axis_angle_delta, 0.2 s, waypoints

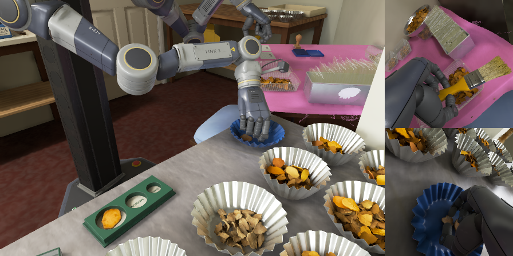R 576 58 1, 0 0 -100, 65 -76 0, 5, tips 18 32 106, 18 60 108, 7 44 64, -10 41 58, -21 41 52. L 416 400 165, 0 0 -100, -95 -30 0, 4, tips 17 -33 106, 18 -58 108, 6 -45 62, -10 -43 56, -22 -42 51. Base. Camera 787 -550 405, -49 71 -51, 83 56 -2

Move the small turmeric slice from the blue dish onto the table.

right position: 0.0 0.0 0.9; gripper: 0.0; thumb: 0.0 0.3 -0.2; index: 0.0 -0.4 -0.2; middle: 0.0 0.0 0.0; ring: 0.0 0.0 0.1; little: 0.1 0.0 0.0
left position: 0.0 0.0 0.0; gripper: 0.0; thumb: 0.1 -0.7 -0.3; index: 0.1 0.7 -0.4; middle: 0.0 0.1 0.1; ring: 0.0 0.0 0.0; little: 0.1 0.1 0.1
base: 0.0 0.0 0.0
